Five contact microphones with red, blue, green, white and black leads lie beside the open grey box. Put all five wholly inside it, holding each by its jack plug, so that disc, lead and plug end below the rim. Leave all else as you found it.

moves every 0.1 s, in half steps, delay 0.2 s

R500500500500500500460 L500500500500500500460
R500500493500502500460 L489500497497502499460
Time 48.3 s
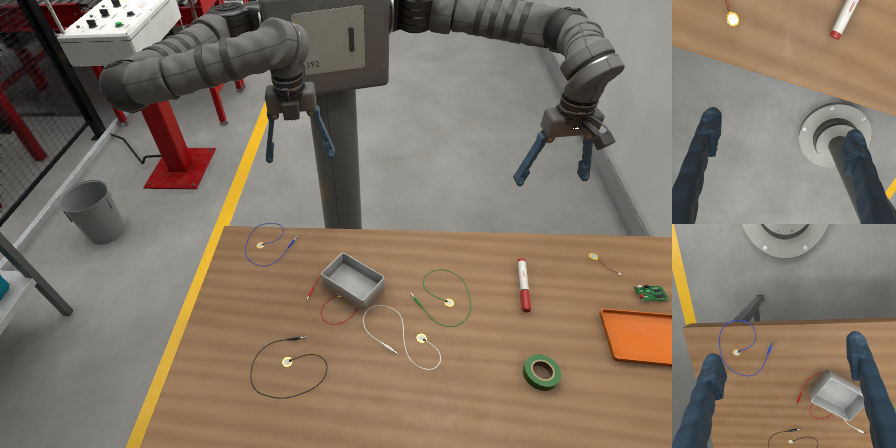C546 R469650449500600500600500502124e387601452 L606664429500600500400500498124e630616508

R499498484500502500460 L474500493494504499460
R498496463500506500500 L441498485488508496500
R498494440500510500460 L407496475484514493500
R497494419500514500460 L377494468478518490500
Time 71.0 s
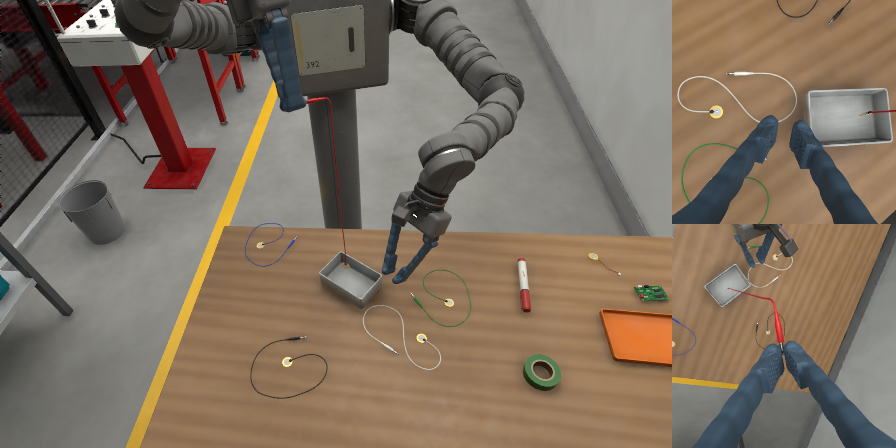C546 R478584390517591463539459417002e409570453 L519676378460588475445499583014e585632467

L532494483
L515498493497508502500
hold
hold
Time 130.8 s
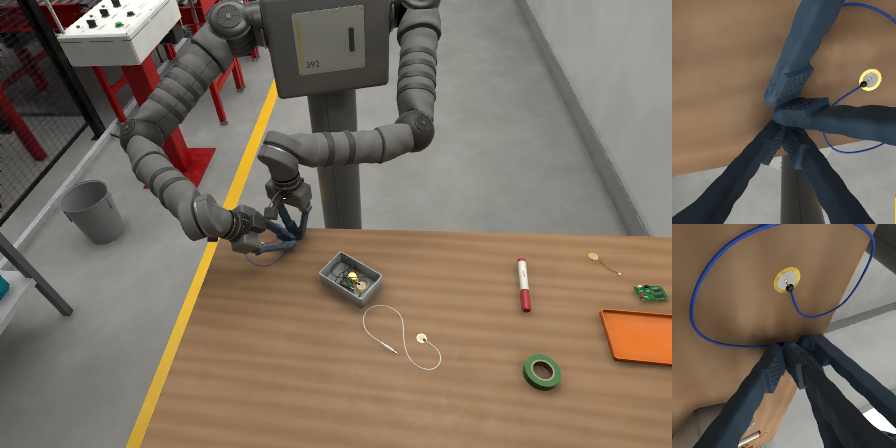C546 R459698426558574534487467593000e371645471 L461701434500600500413500549000e536652467

L500506500500500500510
L500506500500500500508
hold
hold
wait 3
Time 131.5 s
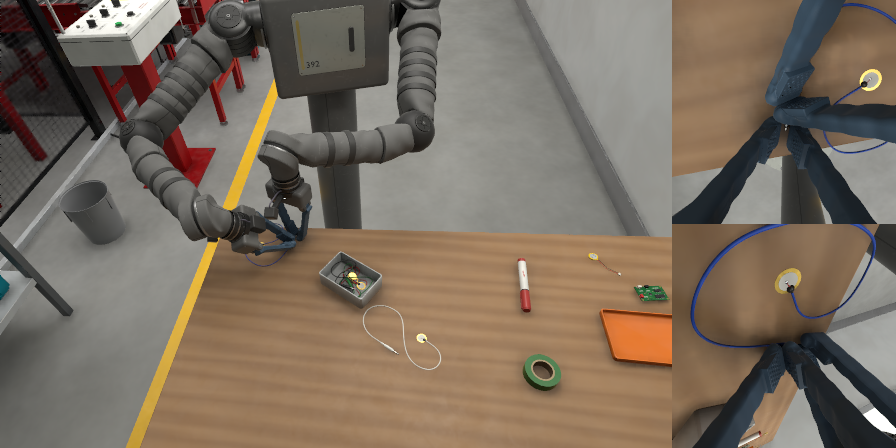C546 R458698426558574534487467593000e371645471 L461701434500600499413500549013e536652467

hold
L495500503
L495494503
hold
L499496498
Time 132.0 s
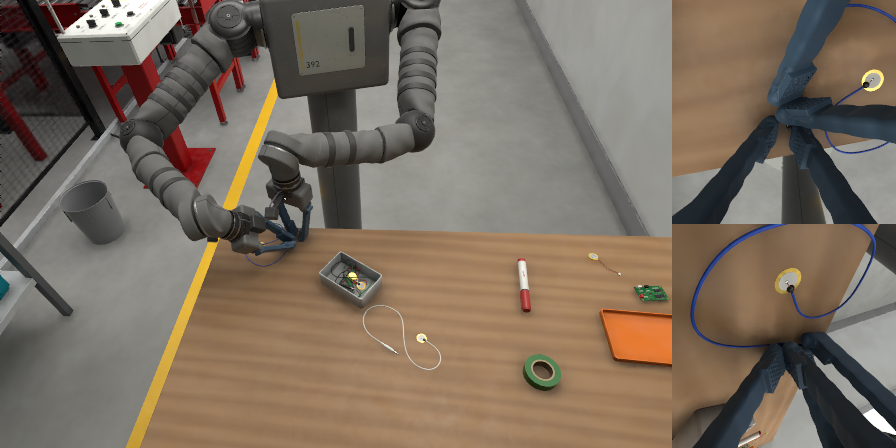C546 R458698426558574534487467593000e371645471 L461701434500600500413500549014e536651467

R498510501 L501502497e496506505
L501508497
hold
L500506500
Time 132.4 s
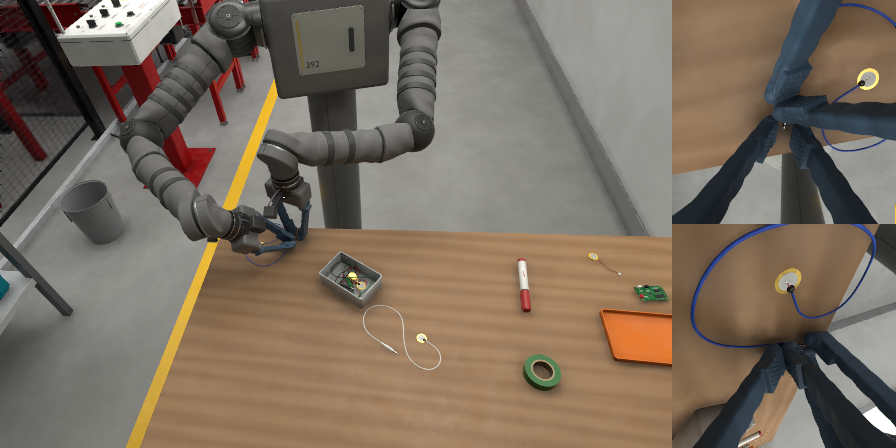C546 R458698426558574534487467593000e371645471 L461700434500600500413500549014e536652467

hold
hold
L500504500502500499493
L500504500502500499493
L500504500500500500493
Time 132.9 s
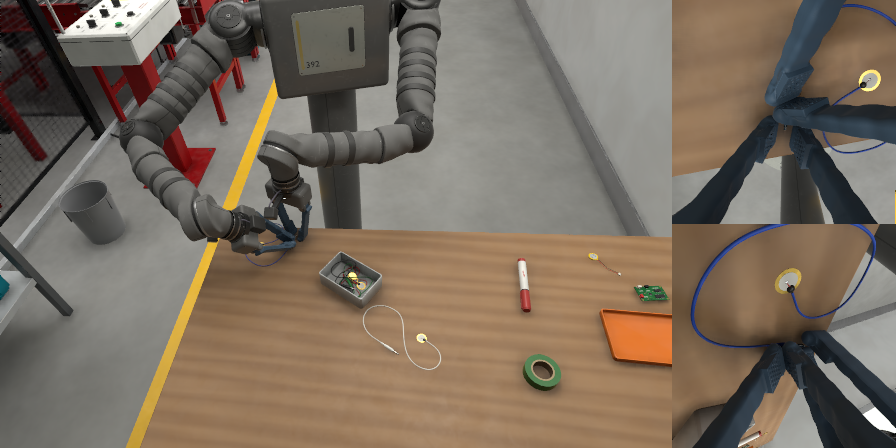C546 R458698426558574534487467593000e371645471 L461701434500600500413500549014e536652467

hold
hold
L498502501500500500495
hold
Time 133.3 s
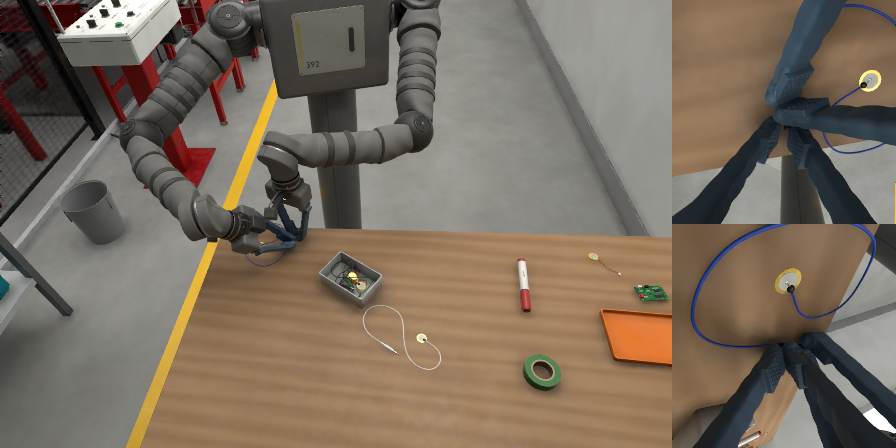C546 R458698426558574534487467593000e371645471 L461701434500600500413500549004e536652467

hold
hold
L500502500
hold
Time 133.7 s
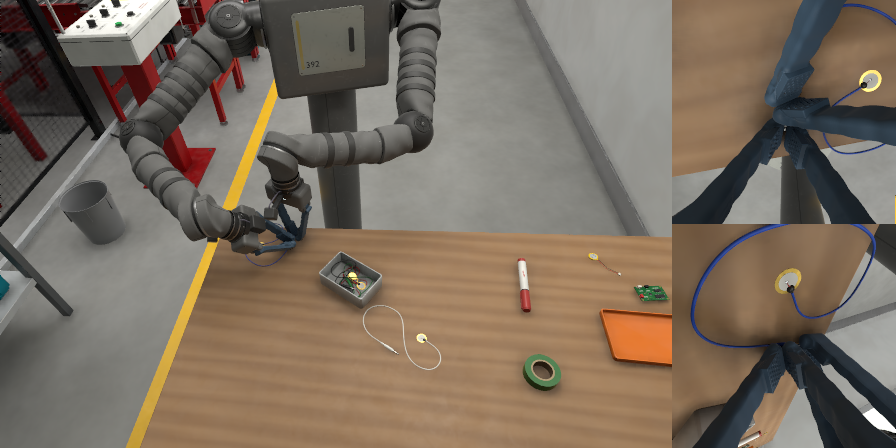C546 R458698426558574534487467593000e371645471 L461701434500600500413500549000e536652467

hold
L500504500502500499510
L500504500502500499508
hold
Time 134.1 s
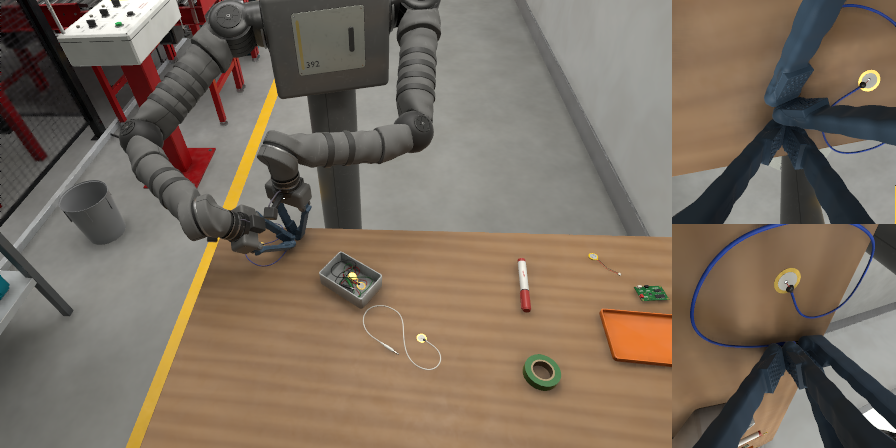C546 R458698426558574534487467593000e371645471 L461701434500600500413500549000e536652467

L500504500500500500500
hold
hold
hold
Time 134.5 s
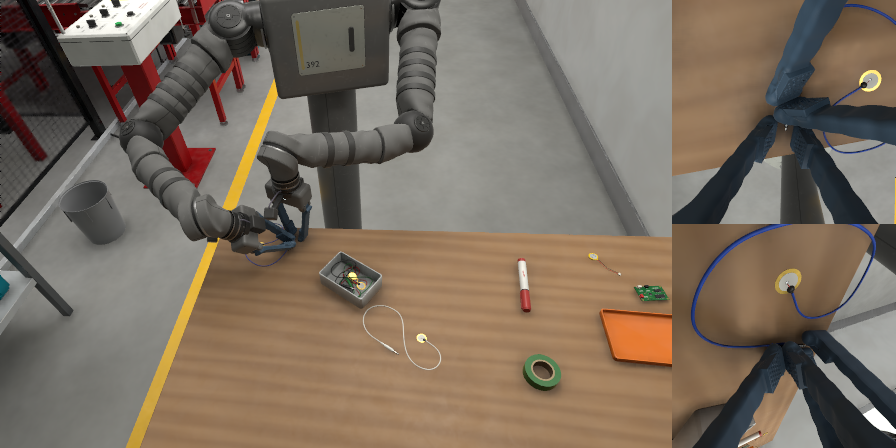C546 R458698426558574534487467593000e371645471 L461701434500600500413500549014e536652467

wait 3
R498500501 L500498500
R498492501 L500494500
R497490499 L499494498
R496494498 L499496498
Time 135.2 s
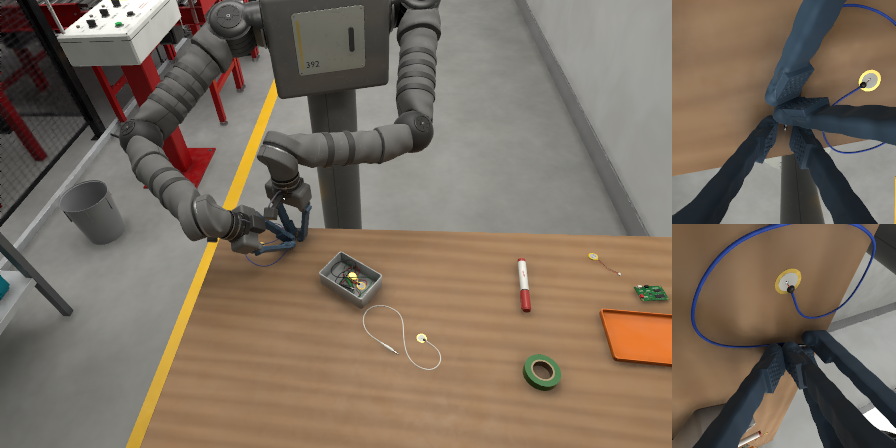C546 R458698426558574534487467593000e371645471 L461701434500600500413500549014e536652467

R496508498 L499504498
R497520499 L499512498
R498520501
L498508501
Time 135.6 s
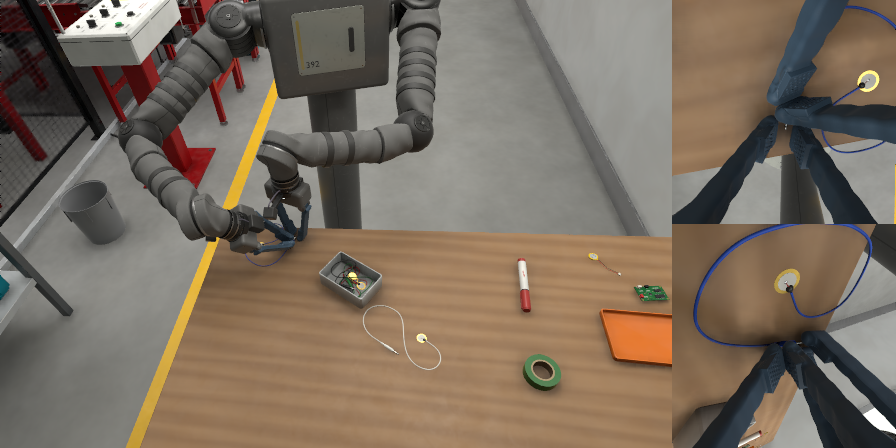C546 R458698426558574534487467593000e371645471 L461701434500600500413500549014e535652467

hold
hold
hold
hold
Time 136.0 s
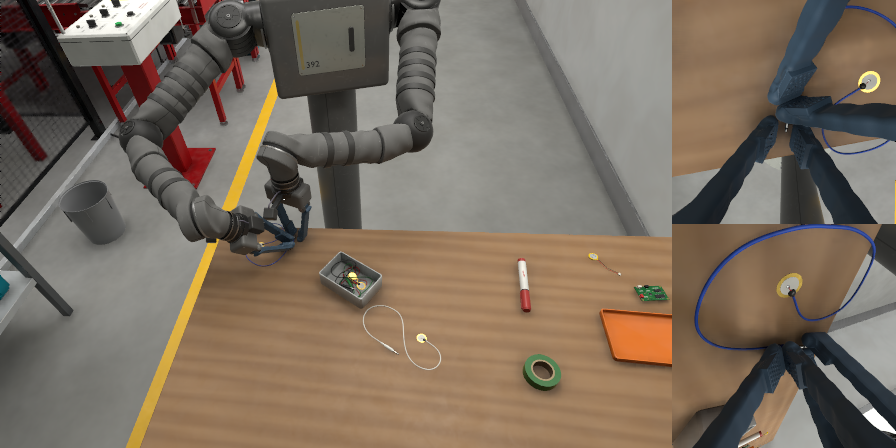C546 R458698426558574534487467593000e371645471 L461701434500600500413500549014e535652467

hold
L498508501500500500486
hold
hold
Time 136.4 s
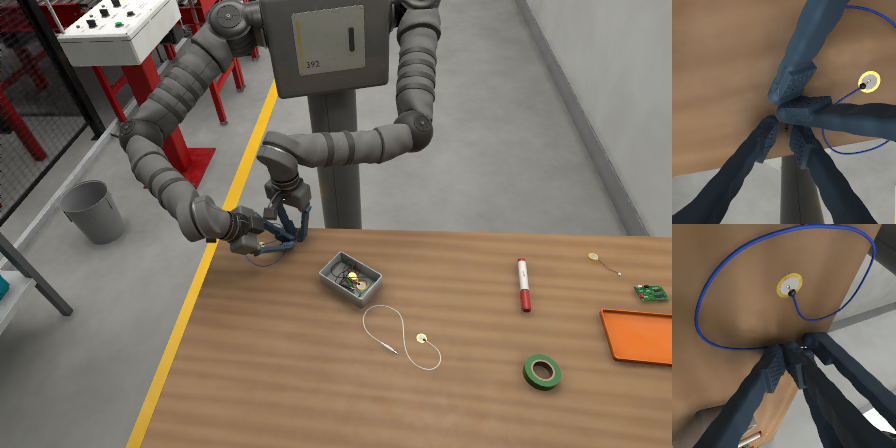C546 R458698426558574534487467593000e371645471 L461701434500600500413500549014e535652467

hold
hold
hold
R500494500
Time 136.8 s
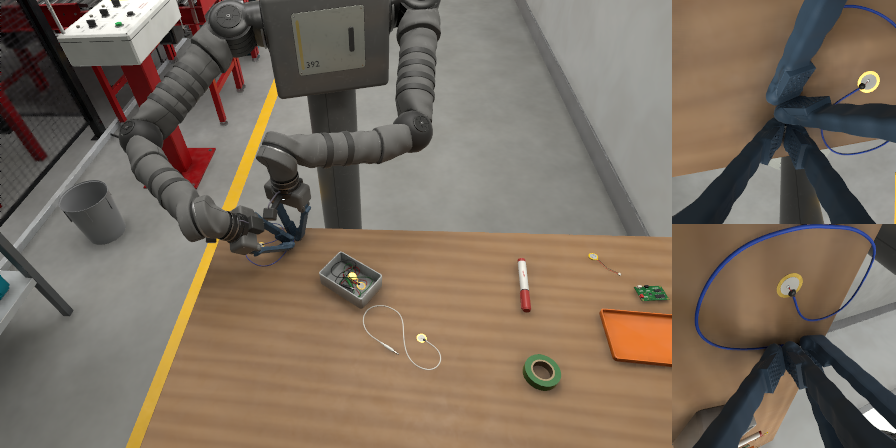C546 R458698426558574534487467593000e371645471 L460701434500600500413500548002e535652467

R498474497
R482454486 L502504499
R464438473 L502502499
R448436462 L503490501
R443440458 L504476502
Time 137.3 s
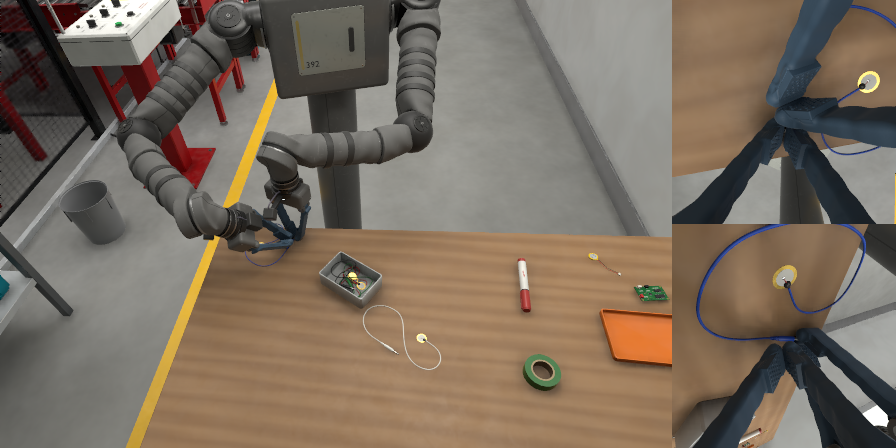C546 R455692424557574534488467593000e370642470 L460701434500600500413500549002e535652467

R443440458 L502454503
R444438459 L501434502
R459424469 L500406500e504434472
R474410481 L498380501500496500500e504412465
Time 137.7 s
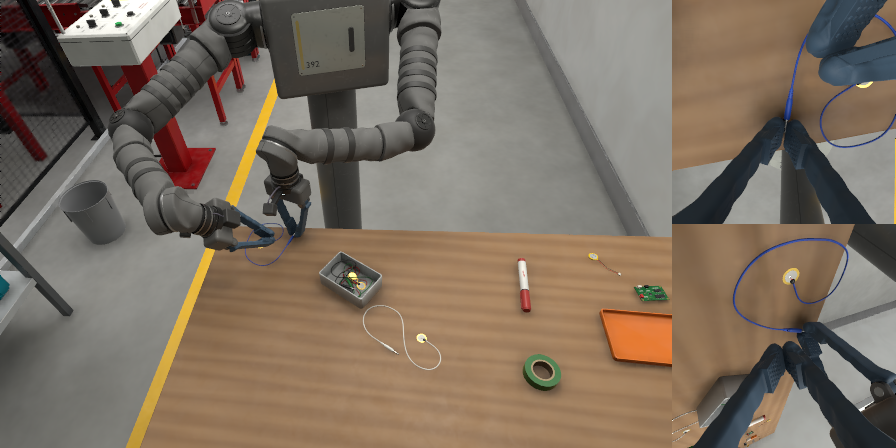C546 R446683417558574534487467593000e369635468 L461695434500600499413500549002e536648465

R486392490 L486358504498482504500e501392464
R488384491 L470348512493466507500e495378465
R479392485 L452346518490454511500e486372473
R470414479 L439350524489448512500e472372482
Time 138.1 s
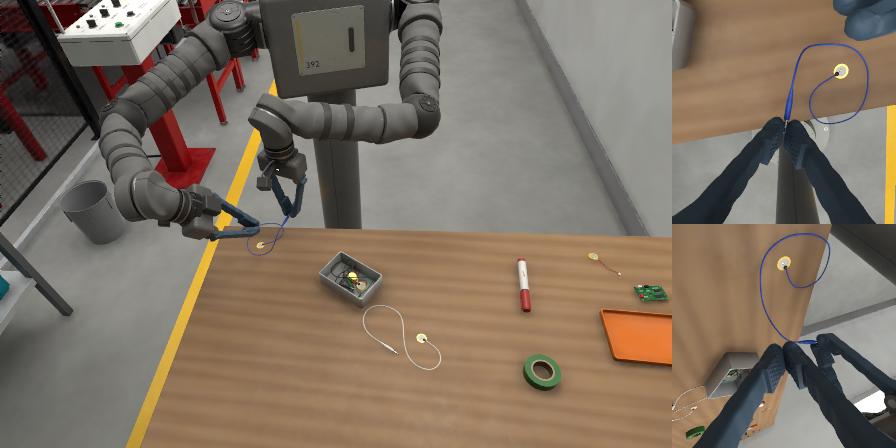C546 R442666414557574534487467594000e368627466 L459674435498600497409500542002e537632460

R469454477 L429352526488448515500e462372493
R476488484 L424356526489448516500e454374502
R488506491 L422356523490450518500e448376511
L424354522490450518500e447378521
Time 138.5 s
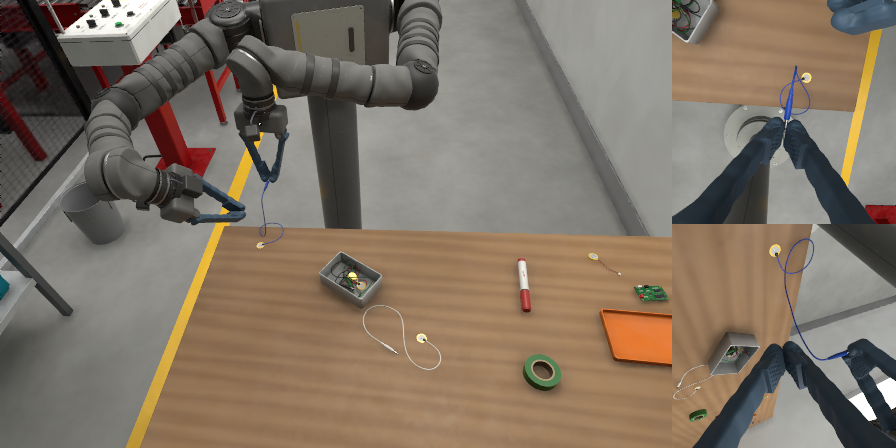C546 R438656411557574534487467593000e369621465 L448650438493599489401495514002e531611458

R499504498 L428352517491450520500
L435350512491450520500e459362540
L447348505492450521500e472362546
L460352499493452523500e483360553
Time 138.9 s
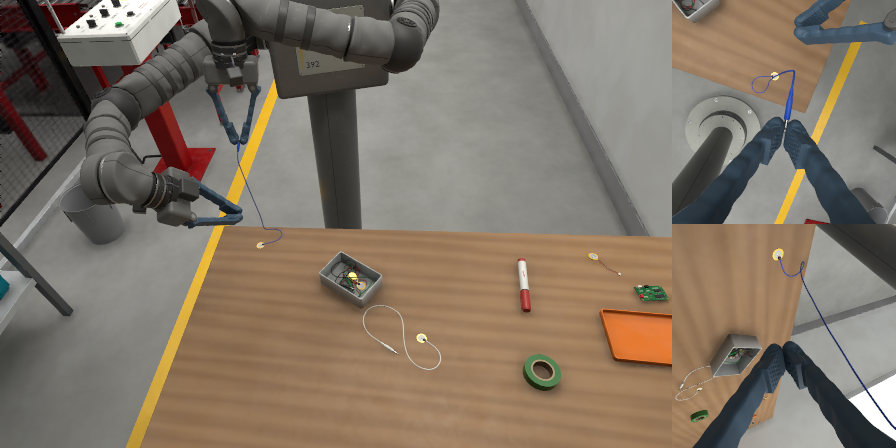C546 R437657410557574534487467593000e369621465 L436626441488597481402485485002e523590462

L472370496494458520500e490388549
L481392493494466518500e493416542
L491410489496472517500
L503420482498474515500
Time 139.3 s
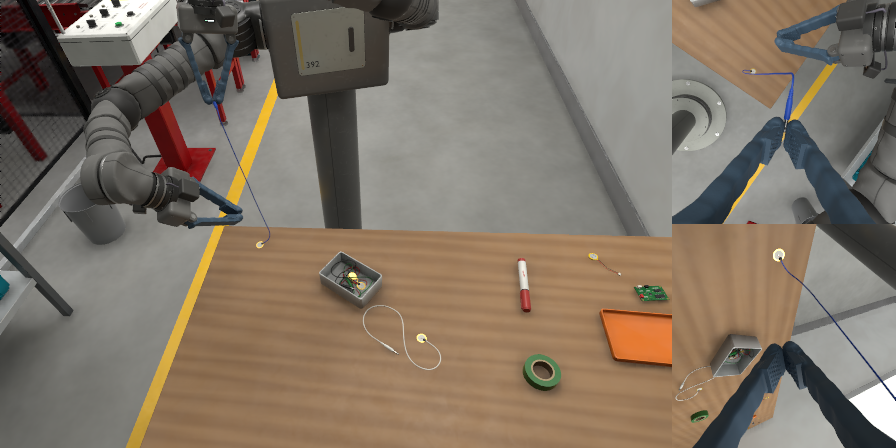C546 R437657410557574534487467593000e369621465 L431603441483595474411474462002e520570470

L521426473498472515500
L538432462498472515500
L558444450497474514500
L577456438498476513500
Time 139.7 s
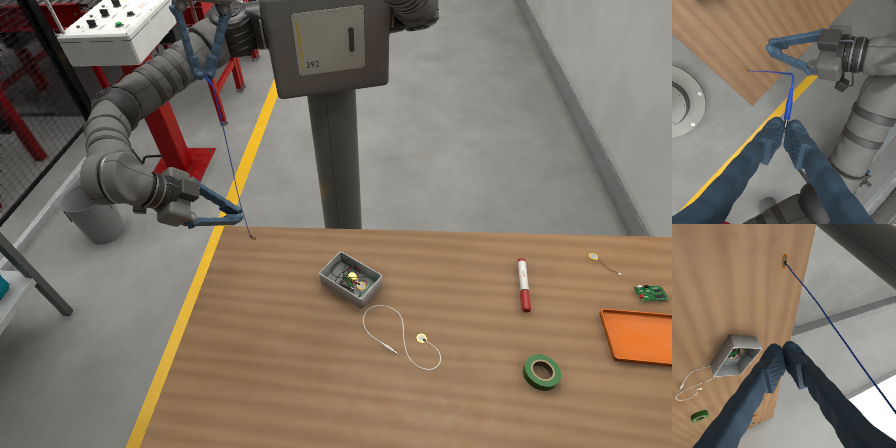C546 R437657410557574534487467593000e369621465 L433591437479593470421466450002e522563473

L596474431498484508500
L608488428
L617498427e591524472
L622500427
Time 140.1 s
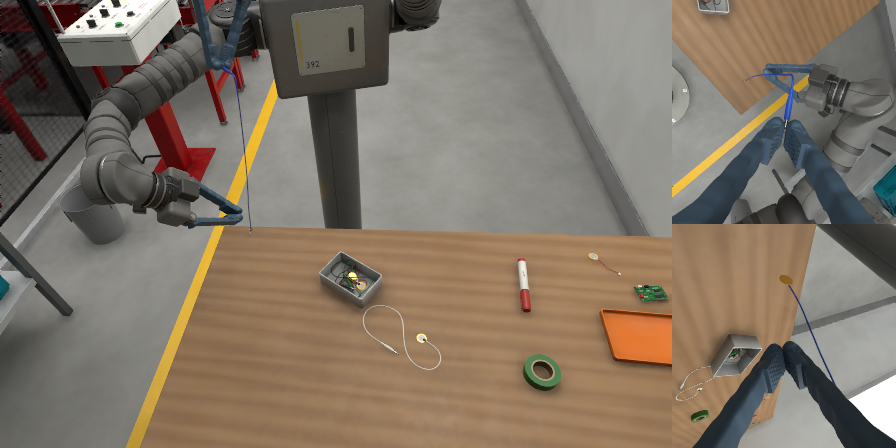C546 R437657410557574534487467593000e369621465 L447585427477591466429460442002e534561471

L622500427
L618500429
L608500435
L595500441
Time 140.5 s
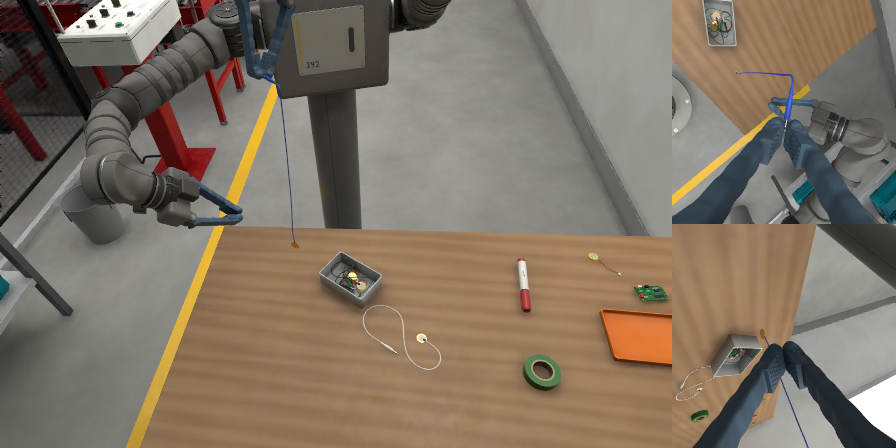C546 R437657410557574534487467593000e369621465 L467585415477591466429460442002e549566467

L576500452
L558500464
L537500477
L522500486
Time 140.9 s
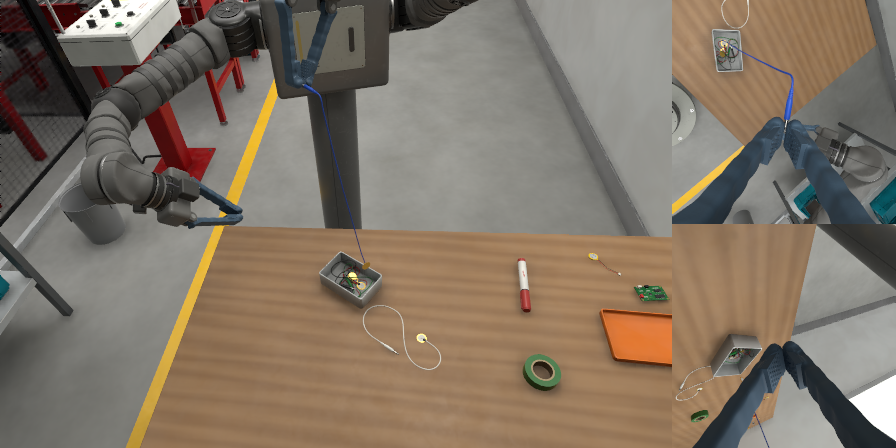C546 R437657410557574534487467593000e369621465 L480585407477591467429461442002e556568466

L510500494
hold
L502500499
hold
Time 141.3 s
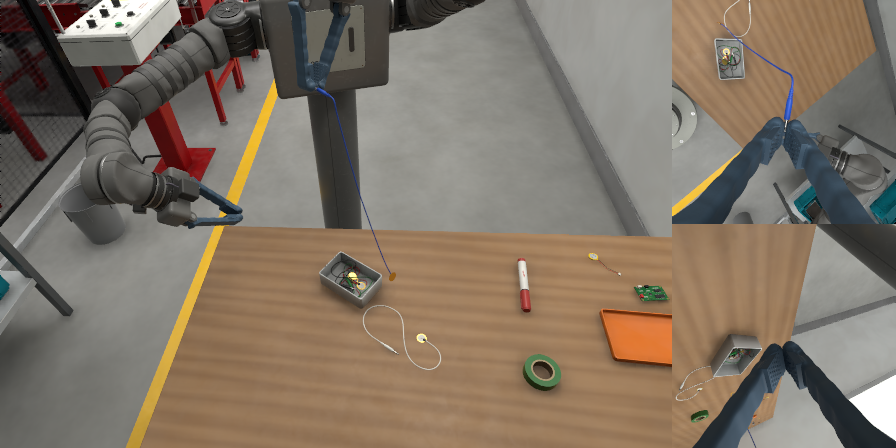C546 R437657410557574534487467593000e369621465 L483585405477591466429461442002e558569466

hold
hold
hold
hold
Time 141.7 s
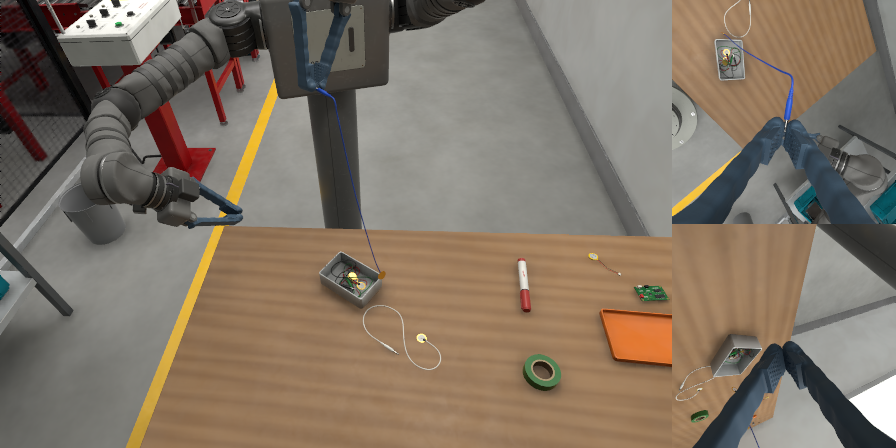C546 R437657410557574534487467593000e369621465 L483585405477591466429461442002e558569466

hold
hold
hold
hold
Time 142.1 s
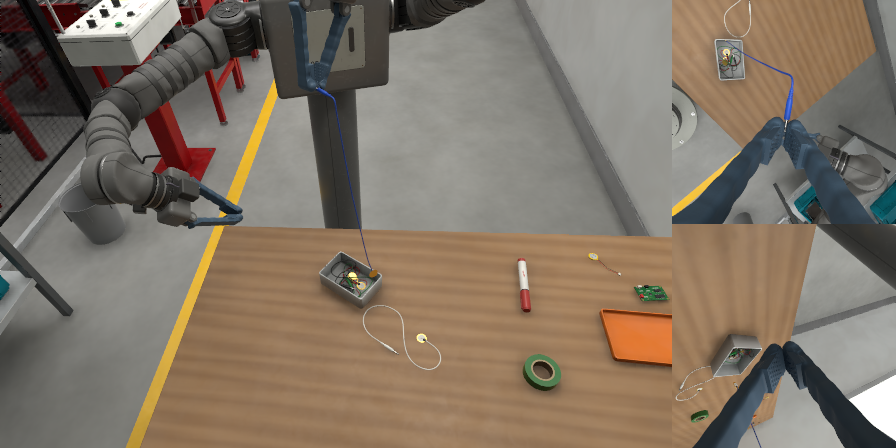C546 R437657410557574534487467593000e369621465 L483585405477591466429461442002e558569466

hold
hold
hold
hold
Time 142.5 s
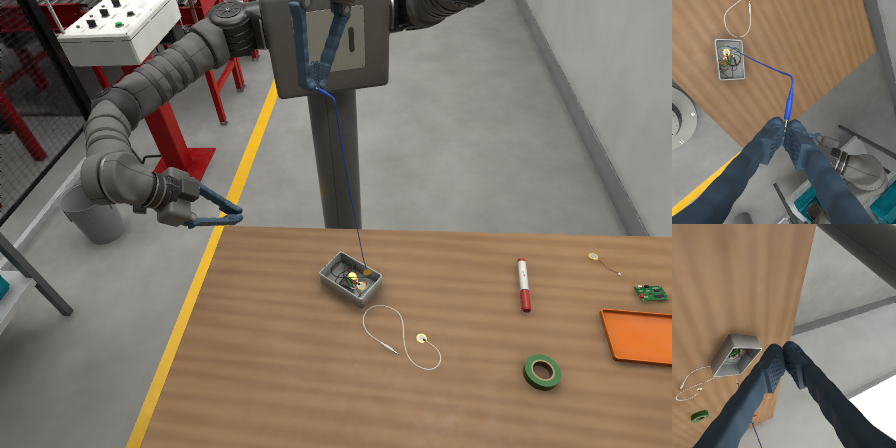C546 R437657410557574534487467593000e369621465 L483585405477591466429461442002e558569466

hold
hold
hold
hold
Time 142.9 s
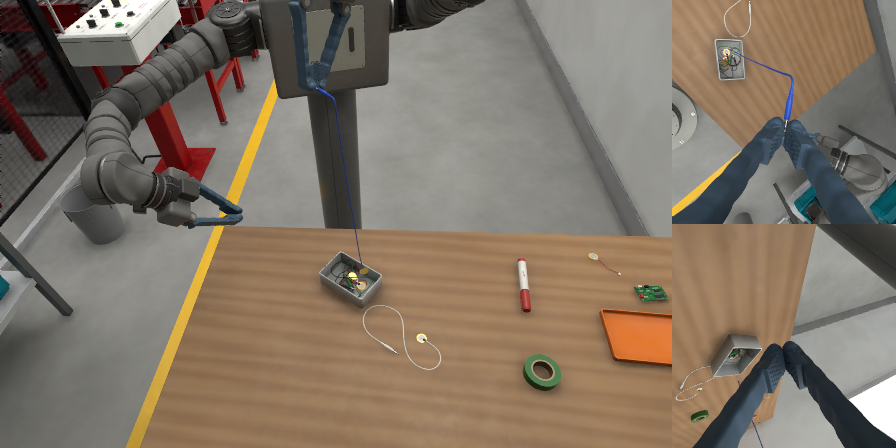C546 R437657410557574534487467593000e369621465 L483585405477591466429461442002e558569466

hold
hold
hold
hold
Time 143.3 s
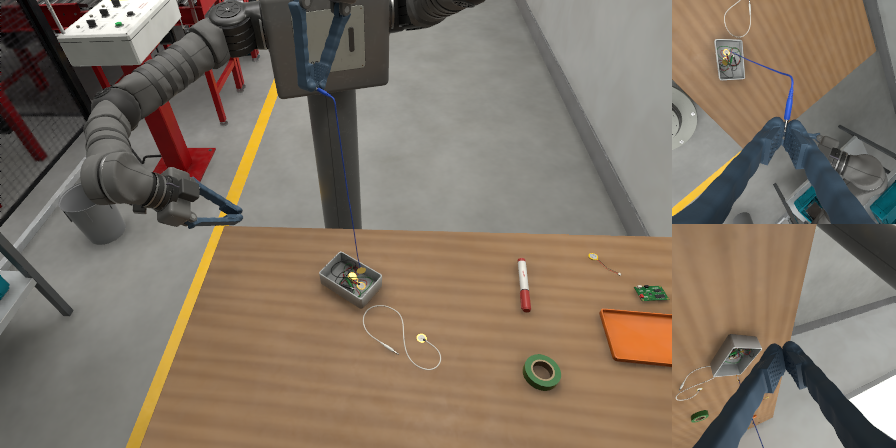C546 R437657410557574534487467593000e369621465 L483585405477591466429461442002e558569466

hold
hold
hold
hold
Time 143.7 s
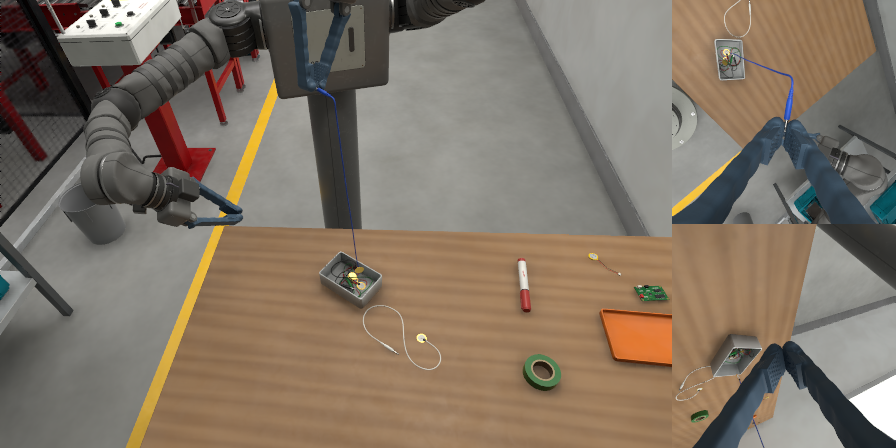C546 R437657410557574534487467593000e369621465 L483585405477591466429461442002e558569466

hold
hold
hold
hold
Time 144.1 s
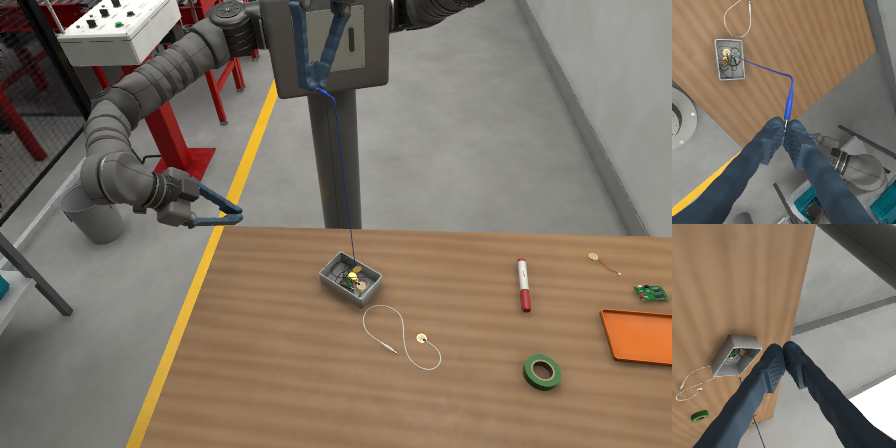C546 R437657410557574534487467593000e369621465 L483585405477591466429461442002e558569466

hold
hold
hold
hold
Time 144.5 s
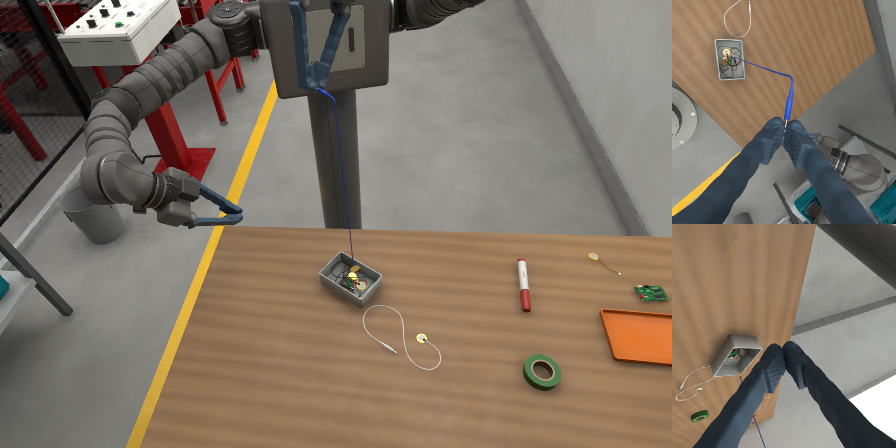C546 R437657410557574534487467593000e369621465 L483585405477591466429461442002e558569466

hold
hold
hold
hold
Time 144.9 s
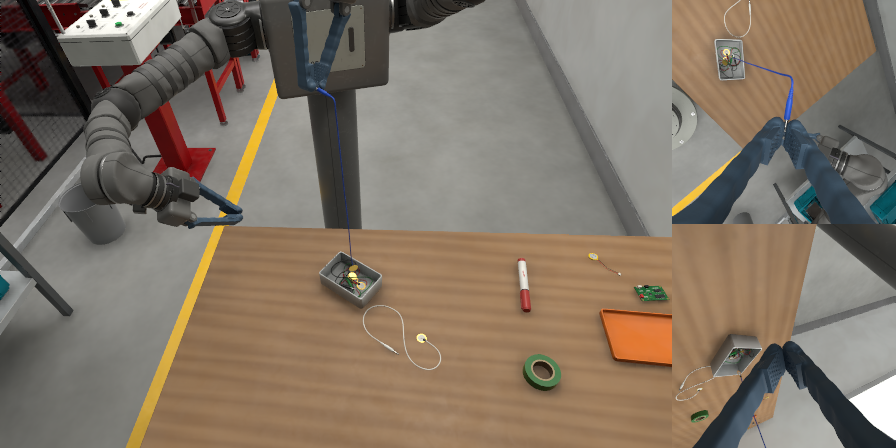C546 R437657410557574534487467593000e369621465 L483585405477591466429461442002e558569466

hold
hold
hold
hold
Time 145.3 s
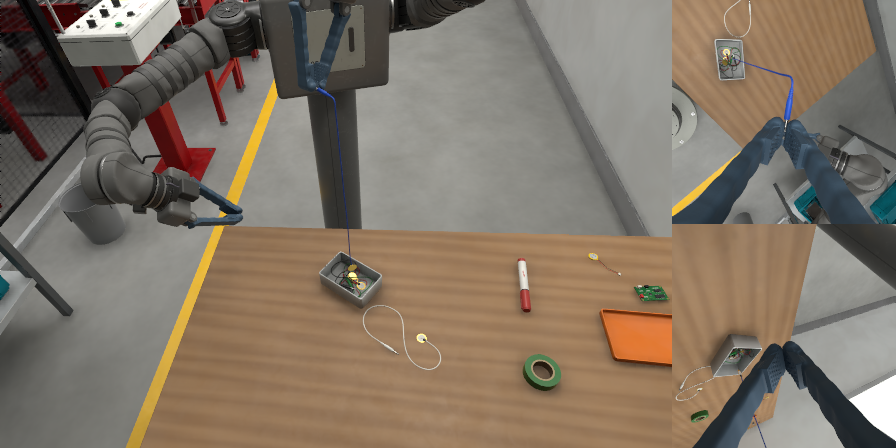C546 R437657410557574534487467593000e369621465 L483585405477591466429461442002e558569466

hold
hold
hold
hold
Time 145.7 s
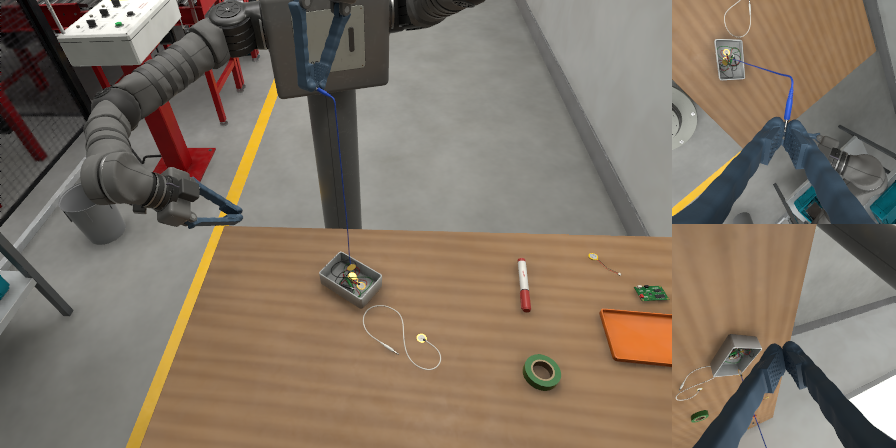C546 R437657410557574534487467593000e369621465 L483585405477591466429461442002e558569466

hold
L502510503e507512496
L504518510e515518493
L506530510
L508538514504500500500
L521548537506500499500
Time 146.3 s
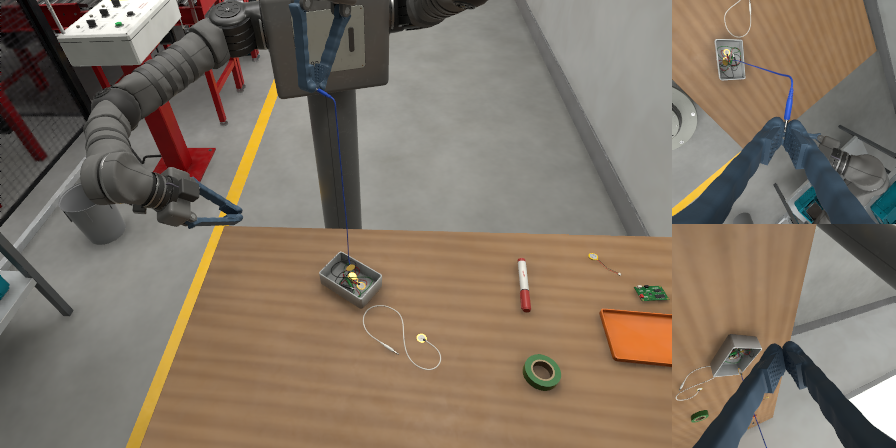C546 R437657410557574534487467593000e369621465 L484587406477591466429461442002e560571466

L524556561
L480562574505500497500
L423564565e470512490
L387564523507500496500e416518479
